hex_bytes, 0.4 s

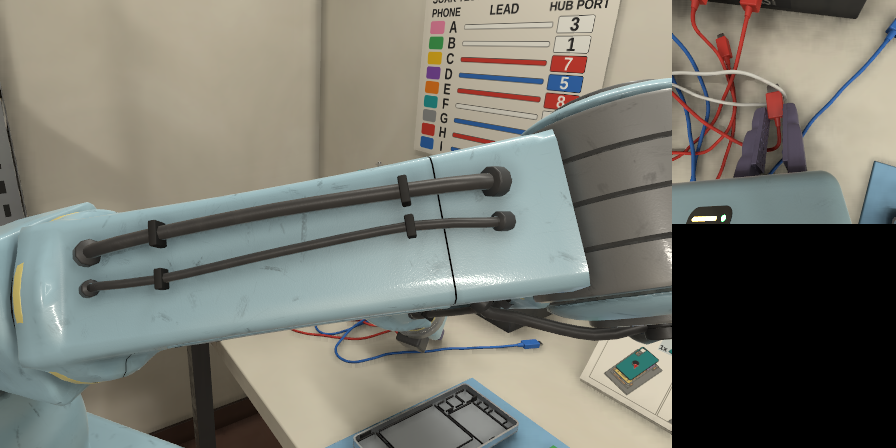R 151 375 596, 40 68 61, 84 0 -55, 15. Base. Camera 1213, 1 34 94, 100 -3 0

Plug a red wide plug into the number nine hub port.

7CD7F77B3800800800DF5800800800
